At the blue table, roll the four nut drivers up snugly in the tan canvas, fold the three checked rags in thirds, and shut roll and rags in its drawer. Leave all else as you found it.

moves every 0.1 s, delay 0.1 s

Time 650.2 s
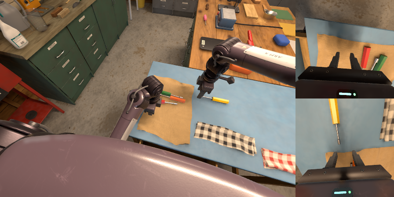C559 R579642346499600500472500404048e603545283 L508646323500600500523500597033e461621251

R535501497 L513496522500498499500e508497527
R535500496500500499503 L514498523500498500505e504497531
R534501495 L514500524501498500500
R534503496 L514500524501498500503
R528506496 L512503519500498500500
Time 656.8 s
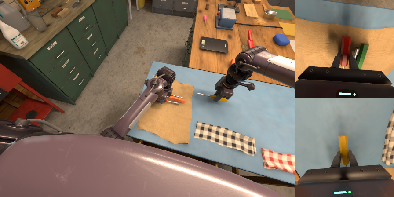C559 R600647341499600500471500404024e612547274 L524655343500600500527500596024e467617274

R481490495499501500500e496494504 L506499503500504500500e506496505
R480492496e495495505 L503501501500503500500e503497507
R478494497500501500500e495498505 L501502501e501498506
R478497497500502500500 L499503500
R481498498 L499503499
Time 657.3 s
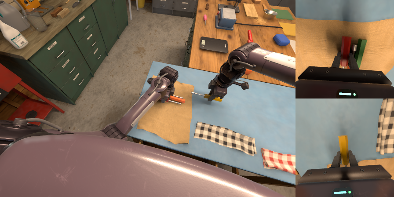C559 R590643340500600500469500405024e612544275 L527656344500600500532500595024e468615276

R489499498
hold
hold
hold
hold
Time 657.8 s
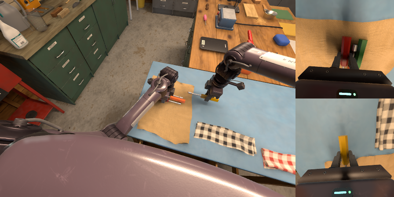C559 R586643339499600500468500405024e611544276 L527656344500600500532500595024e468615276

L499501499500500500510
L499501499500500500504
hold
hold
hold
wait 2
